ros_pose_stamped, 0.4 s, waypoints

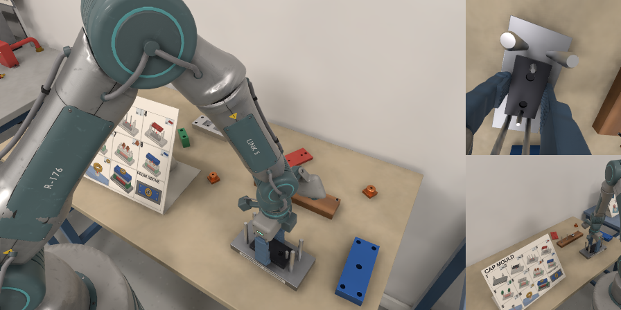R 501 -127 35, 10 2 -99, 98 19 10, 51. Base. Camera 154 -426 758, 45 57 -69, 75 -66 -6
pose: {position: {x: 0.5015, y: -0.1272, z: 0.0348}, orientation: {x: 0.634, y: 0.771, z: 0.040, w: 0.031}}
gripper: {position: 0.0514}
base: {forward: 0.0000, left: 0.0000, turn_left: 0.000}

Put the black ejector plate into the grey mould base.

pose: {position: {x: 0.5012, y: -0.1270, z: 0.0333}, orientation: {x: 0.634, y: 0.771, z: 0.040, w: 0.030}}
gripper: {position: 0.0645}
base: {forward: 0.0001, left: 0.0000, turn_left: 0.000}
